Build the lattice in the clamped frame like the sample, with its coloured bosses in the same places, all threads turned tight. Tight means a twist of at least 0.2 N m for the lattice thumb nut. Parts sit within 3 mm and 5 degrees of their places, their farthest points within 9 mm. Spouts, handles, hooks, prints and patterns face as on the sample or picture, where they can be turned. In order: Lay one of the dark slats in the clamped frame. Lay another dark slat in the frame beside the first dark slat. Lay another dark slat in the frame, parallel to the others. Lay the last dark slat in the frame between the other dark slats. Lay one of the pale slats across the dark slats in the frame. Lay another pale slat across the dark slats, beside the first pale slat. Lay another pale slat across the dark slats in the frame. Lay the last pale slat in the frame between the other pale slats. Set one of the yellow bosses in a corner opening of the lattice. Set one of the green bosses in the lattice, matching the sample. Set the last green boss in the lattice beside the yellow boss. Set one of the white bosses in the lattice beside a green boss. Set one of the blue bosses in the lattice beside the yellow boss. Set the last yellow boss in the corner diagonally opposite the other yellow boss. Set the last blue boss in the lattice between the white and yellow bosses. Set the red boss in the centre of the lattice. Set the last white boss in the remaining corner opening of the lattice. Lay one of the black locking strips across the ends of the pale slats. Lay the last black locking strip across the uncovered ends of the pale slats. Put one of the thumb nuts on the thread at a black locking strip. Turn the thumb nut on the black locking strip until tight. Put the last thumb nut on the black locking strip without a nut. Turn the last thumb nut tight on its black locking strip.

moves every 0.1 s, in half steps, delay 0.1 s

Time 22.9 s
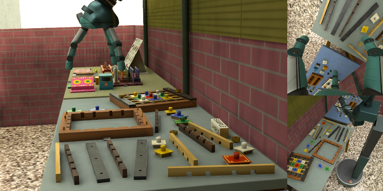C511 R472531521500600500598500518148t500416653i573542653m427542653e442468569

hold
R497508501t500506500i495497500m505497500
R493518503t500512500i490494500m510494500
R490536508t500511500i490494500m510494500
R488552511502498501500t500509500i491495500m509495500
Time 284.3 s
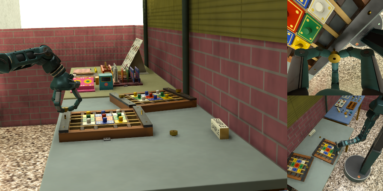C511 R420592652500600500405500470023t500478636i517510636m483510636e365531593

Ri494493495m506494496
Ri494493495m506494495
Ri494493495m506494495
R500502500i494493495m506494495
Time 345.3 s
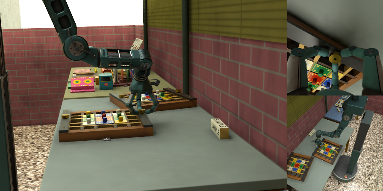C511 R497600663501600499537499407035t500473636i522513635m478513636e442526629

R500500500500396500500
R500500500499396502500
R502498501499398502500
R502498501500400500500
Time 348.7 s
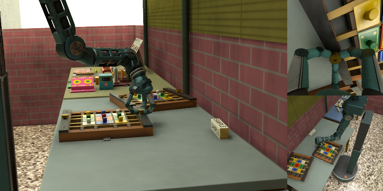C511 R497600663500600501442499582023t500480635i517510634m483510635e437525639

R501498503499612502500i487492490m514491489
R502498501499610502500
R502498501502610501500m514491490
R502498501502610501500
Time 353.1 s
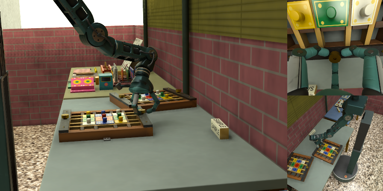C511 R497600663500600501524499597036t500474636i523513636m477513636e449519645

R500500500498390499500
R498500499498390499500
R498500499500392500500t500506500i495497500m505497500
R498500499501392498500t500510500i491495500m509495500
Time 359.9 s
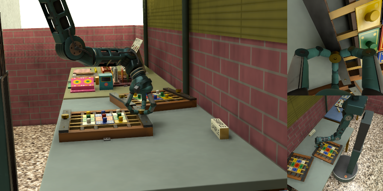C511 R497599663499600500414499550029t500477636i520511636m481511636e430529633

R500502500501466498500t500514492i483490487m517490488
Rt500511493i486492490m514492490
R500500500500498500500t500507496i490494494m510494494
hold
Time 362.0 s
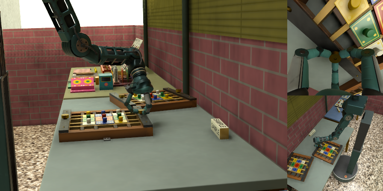C511 R497600663500600501471499596023t500480635i517510634m483510634e441524641

R497502501499602502500
R499502502499602502500
R499502502501600503500
R499500502502602501500
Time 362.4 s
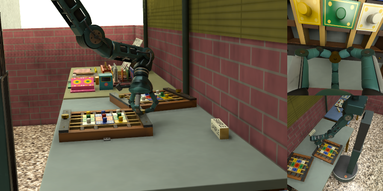C511 R497600663501600500545500589023t500480635i517510634m482510634e453516646

R499500502502604501500
R499500502502602501500
R499500502502602501500
R499500502502600501500
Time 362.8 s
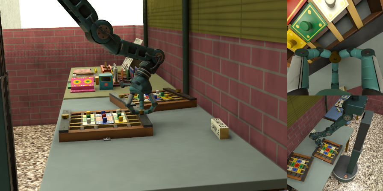C511 R497600663501600500595499532023t500480635i517510634m482510634e459514643

R500500500502600501500
R500500500500602500500
R500500500500602500500
R500500500503602499500
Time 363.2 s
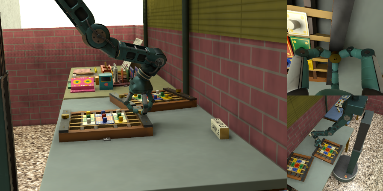C511 R497600663500600499590499457023t500480635i517510634m483510634e454519635

R500500500503602499500
R500500500500600500500
R500500500500600500500
R500500500501602498500
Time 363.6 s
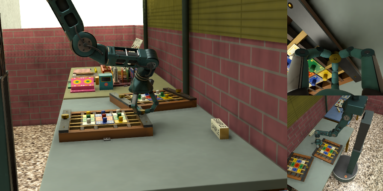C511 R497600663499600499535499406023t500480635i517510635m483510634e442526629

R500500500501592498500i485492490
R500500500501570498500
R500500500501546498500t500510494i486493491m514492490
R500500500501522498500t500507496i490495494m510494494
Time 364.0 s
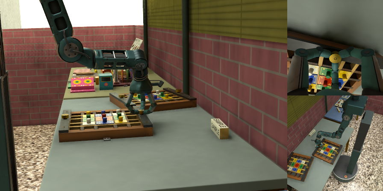C511 R497600663500600500481499402023t500480635i517510635m483510634e432529626

Ri490495494
Ri490495494
Ri490495494
R500500500500508500500
R500500500500528500500i490495494
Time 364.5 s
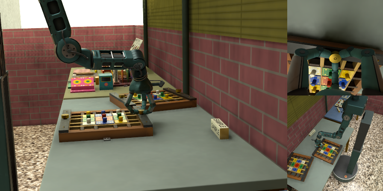C511 R497600663500600500478500402024t500480635i517510635m483510635e431529626

R500500500500552500500i490496493
R498500499500576500500i490496493
R500500500501582498500t500505497i493497496m507496496
R500500500501570498500t500501499i498499499m502499499
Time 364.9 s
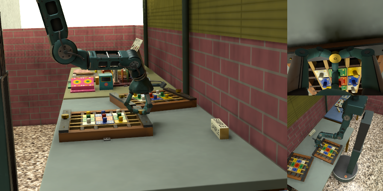C511 R497600663499600500438499421024t500480635i517510635m483510635e425530625

R500500500501544498500t500499500i501500500m499500500
R500500500500500500500t500499500m499501500
R498500499499460502500t500498500i501501500m498501500
R498502499499432502500t500498500i502501500m498501500
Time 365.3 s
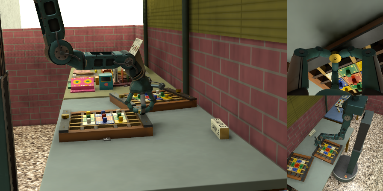C511 R497600663500600500425500433027t500478635i519511635m481511635e425530625

R500500500500420500500t500497500i503502500m497502500
R502500501501436498500i502501500m498501500
R502498501501456498500i502501500
R500500500500466500500
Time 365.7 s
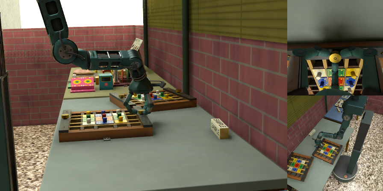C511 R497600663500600500466500406033t500475635i521512635m479512635e430529626

R500500500500468500500t500499501i501501501m499501501
R500500500500468500500
R501500498499464502500
R501500498499440502500
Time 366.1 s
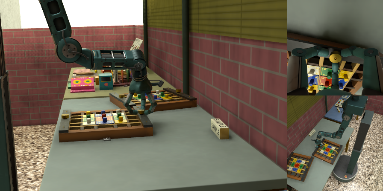C511 R497600663500600500491500400035t500474636i522513636m478513636e434528627

R500500500500416500500i501500500
R502500501500406500500
R502500501500402500500
R502500501499402502500
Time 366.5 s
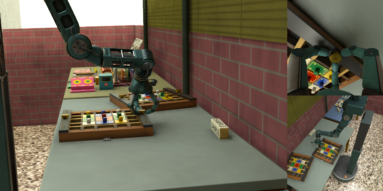C511 R497600663501600500551499414036t500474636i523513636m478513636e446524630

R500500500499404502500
R500498500500402500500
R499498502500402500500t500504500i497498500m502499500
R501500503500404500500t500509500i492496500m507496500
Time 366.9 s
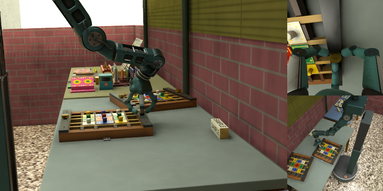C511 R497600663501600500596499472036t500474636i523513636m478513636e457517637

R502500501499408502500t500501499i498499499m502499499
R500500500499426502500t500505497i492496496m508495496
R499500502500452500500t500501498i496498497m504498498
R499500502500496500500t500507497i489494494m510494495
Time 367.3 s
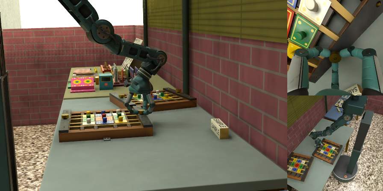C511 R497600663500600500595500532026t500479635i519511635m482510635e460513643

R497498501500536500500t500511494i484491489m514492490
R498498499500568500500t500512493i483490488m517490488
R498500499500588500500
R498498499500596500500
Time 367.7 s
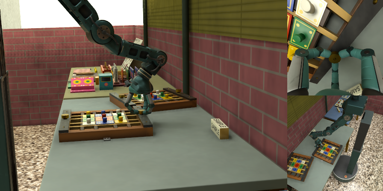C511 R497600663500600500600500501022t500480635i517510635m483510635e459515639

R497498501501598498500m515491489
R497498501501598498500
R497498501503598499500
R497498501503596499500
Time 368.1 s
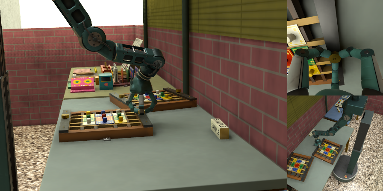C511 R497600663500600499575499434022t500480635i517510635m483510635e449522632

R497498501500590500500
R498498503500568500500
R499500502500494500500
hold
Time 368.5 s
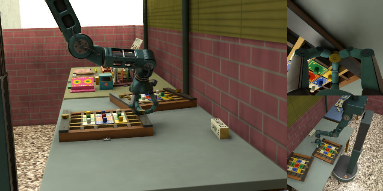C511 R497600663499600499533500406022t500480635i517510635m484509635e443525629

hold
hold
hold
hold
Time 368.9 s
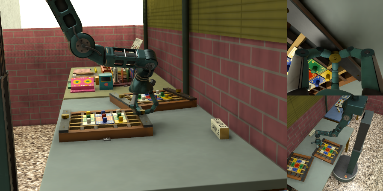C511 R497600663499600499544500410022t500480635i517510635m484509635e444525629

hold
hold
R502500501500512500500
R502500501500530500500
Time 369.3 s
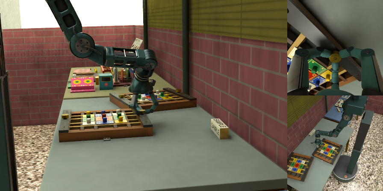C511 R497600663499600499541500409022t500480635i517510635m484509635e443525629

R503500499500554500500
R503500499500572500500
R501500498500568500500
R501500498500552500500
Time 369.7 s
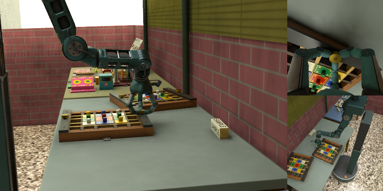C511 R497600663499600499498499400022t500480635i516509635m483510635e436528627

R498500499500532500500
Rt500511492i486491490m516490488
hold
R497500501
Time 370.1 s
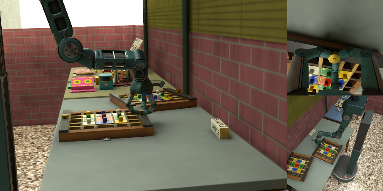C511 R497600663499600500484500401022t500480635i516509635m483510635e433529627

R497500501500504500500
R497500501500520500500
R497500501500538500500
R499500502500548500500
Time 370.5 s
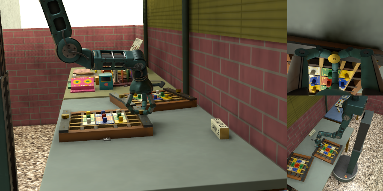C511 R497600662499600500471500404022t500479635i516509635m484509634e431529626

R501500503500550500500t500513492i487492491m514490490
R502498501500536500500i487492491m514491490
Ri487492491m514490490
R503500502498506499500i486491490m514490489
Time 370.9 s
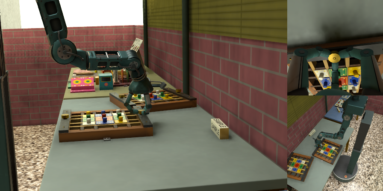C511 R497600663499600500449500414022t500479635i516509635m484509635e427530625

Ri486491490m514490489
Ri486491490m514490489
R503500499i485490490m514490489
R503500499500518500500i485490490m514490489
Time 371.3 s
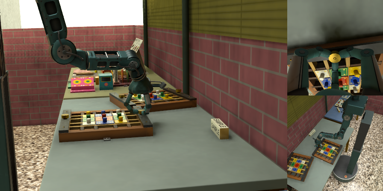C511 R497600663499600500448499414022t500479635i517510635m484509635e427530626

R503500499500540500500i485490490m514490489
R503500499500550500500i485490489m514490489
R502500497500552500500i484490489m514490489
R499500497500536500500i485490489m515489488
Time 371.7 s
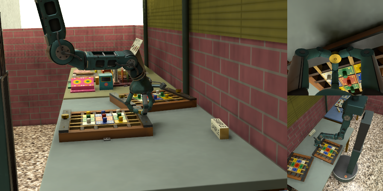C511 R497600663499600500424499435022t500481634i516509635m482510635e425530625

Ri486491490m516489488
R497500501500504500500i487491490m516488488
Ri487491490m516488488
Rt500509494i488492492m514490490
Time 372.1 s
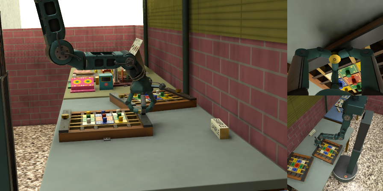C511 R497600663499600500420500440023t500480635i516509635m482511636e424530625

Rt500504498i495496497m506495497
Rt500499500i499500500m501500500
Rt500499500i501500500m499500500
Rt500498500i501501500
R499502502500502500500t500498499i501501499m499501499
Rt500496500i504502499m497502500
Rt500495501i505503500m496502501
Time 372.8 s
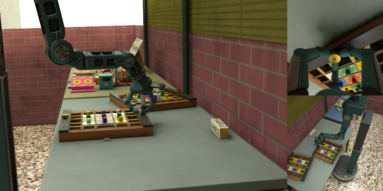C511 R497600663499600500420500440028t500477635i518511636m480511635e424530625

Ri506503501
Rt500499501i503502501
Ri501500501
R500500500500484500500
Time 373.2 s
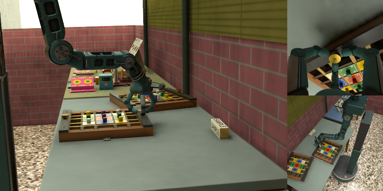C511 R497600663499600500420500441037t500473636i524514636m477513636e424530625

R500500500500464500500
R501500498500440500500
R501500498500418500500
R501500498500406500500
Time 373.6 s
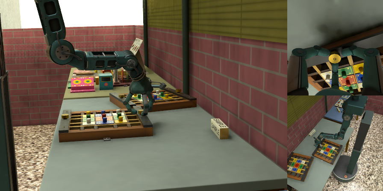C511 R497600663499600500444499417036t500474636i523513637m477513636e428530626

R503498499500406500500
R502500501500406500500
R500500500500406500500t500502500i498499500m501499500
R500500500500420500500t500507500i494496500m506496500
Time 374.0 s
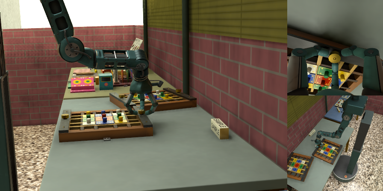C511 R497600663500600499512499401036t500474636i523513637m477513636e439527628

R502500501500442500500t500511500i490494500m510494500
R500500500499468502500t500501499i497498498m503498498
Rt500504496i492496494m507496494
R499500497500512500500t500509492i486492488m513492488
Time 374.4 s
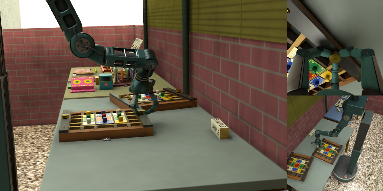C511 R497600663500600499547499412026t500478637i518511637m482510636e444525630

R500498500500532500500t500512492i484490487m515492489
R500498500500554500500t500514492i483490487m515491490
R500496500500572500500t500513493i484490489
R500496500501568498500
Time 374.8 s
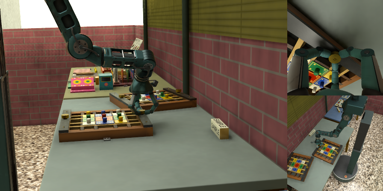C511 R497600663499600499520500402022t500480635i517510635m484509634e438527628

R503498499501554498500i483490488
R502498497500532500500
hold
hold
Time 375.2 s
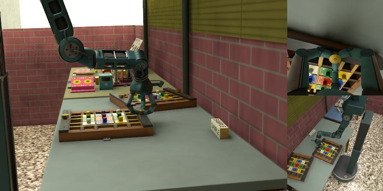C511 R497600663499600500488500401022t500481635i516509636m483510635e434528627

R497500498498520499500
R497500498498536499500
R497500498500540500500
R497500498500538500500
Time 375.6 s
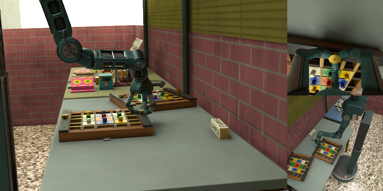C511 R497600663499600500472499404022t500480636i516509636m483510635e431529626

R500500500501524498500
hold
R502500501500504500500t500514491i486491489m514491490
hold
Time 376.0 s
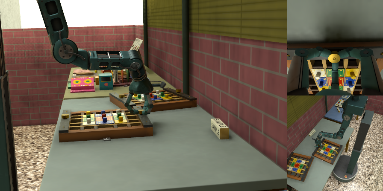C511 R497600663499600501459500409022t500479636i516509635m484509635e429530626

hold
Rt500511493i489493492m511493493
Rt500504498i496497498m504497498
Rt500499500i500500501m500500501
Rt500499500i501500500m499500500
Rt500498499i501501499m499501499
Rt500498499i502501499m499501499
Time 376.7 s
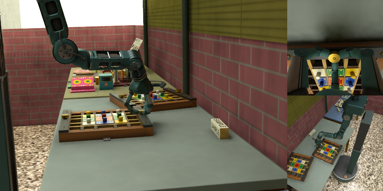C511 R497600663499600501459500409026t500477637i517510636m482510636e429530626

Rt500495500i506503500m496503500
Ri508504500m494503500
Ri505503501m494503501
Rm497502501
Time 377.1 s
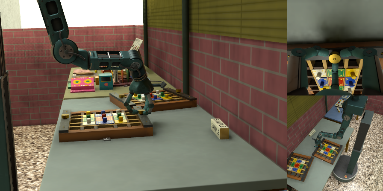C511 R497600663499600500458500409037t500472636i523513635m477513636e429530626

R498498499
R498488499
R498478499
R500468500
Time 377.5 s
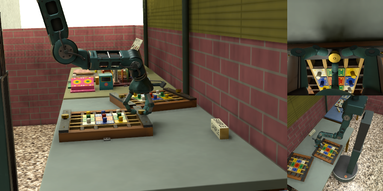C511 R497598663499600500458500409040t500472636i524514636m475514637e428530625

R500462500t500498500i502501500m498501500
R500460500t500494504i507504506m494504505
R500460500t500490509i509505509m492505509
R500458500
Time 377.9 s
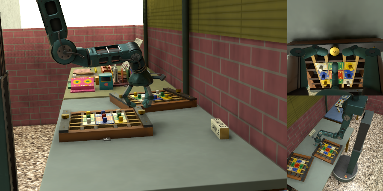C511 R497590663499600500458500409048t500468639i528516639m472516639e427530625

R500460500t500494505
R500468500t500496503
R500478500t500499500
R500488500
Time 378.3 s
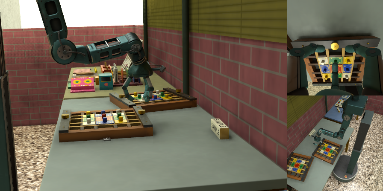C511 R497582663499600500458500409062t500460646i533519645m467519645e428530625

Rt500502498
Rt500501499
hold
hold
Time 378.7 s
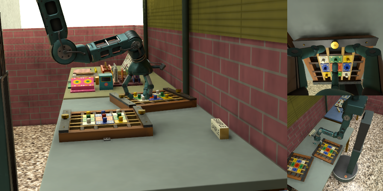C511 R497581663499600500458500409060t500461645i533519645m467519645e428530625

hold
hold
hold
hold
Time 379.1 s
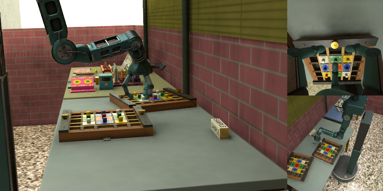C511 R497581663499600500458500409060t500461645i533519645m467519645e428530625

hold
hold
hold
hold
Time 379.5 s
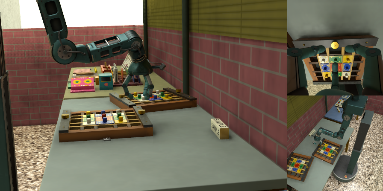C511 R497581663499600500458500409060t500461645i533519645m467519645e428530625

done
